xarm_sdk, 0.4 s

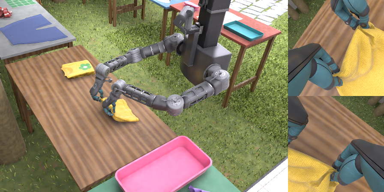R 659 -167 102, -32 -4 -95, 94 14 -32, 1, tips 15 37 125, 22 53 126, 5 52 126, -13 47 121. L 629 -27 99, -27 9 -96, -90 32 28, 1, tips 15 -35 125, 21 -52 125, 2 -50 126, -13 -47 122. Base. Camera 1093 1227 1335, -37 -68 -63, -90 44 6
right.set_servo_cartesian([659.0, -167.5, 101.9, -161.3, -0.7, 98.5])
right.set_gripper_position(6)
right.move_thumb(15.4, 36.6, 124.8)
right.move_index(22.0, 52.7, 126.3)
right.move_middle(5.0, 51.9, 126.3)
right.move_ring(-12.5, 47.0, 121.4)
left.set_servo_cartesian([628.9, -27.2, 98.6, 163.6, -0.1, -109.6])
left.set_gripper_position(13)
left.move_thumb(14.8, -34.6, 125.2)
left.move_index(21.4, -51.7, 125.5)
left.move_middle(2.4, -50.3, 126.4)
left.move_ring(-12.7, -47.1, 121.7)
base.move(0.0, 0.0, 0.0)

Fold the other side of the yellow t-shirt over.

right.set_servo_cartesian([697.1, -163.2, 53.0, -158.7, 0.0, 97.9])
right.set_gripper_position(0)
right.move_thumb(21.4, 79.7, 100.0)
right.move_index(18.8, 25.4, 112.2)
right.move_middle(5.1, 36.1, 117.6)
right.move_ring(-12.5, 46.7, 121.2)
left.set_servo_cartesian([667.7, -18.3, 51.5, 160.9, 0.2, -109.7])
left.set_gripper_position(0)
left.move_thumb(21.7, -79.9, 99.6)
left.move_index(18.4, -26.9, 111.9)
left.move_middle(5.8, -34.7, 117.5)
left.move_ring(-12.7, -47.0, 121.7)
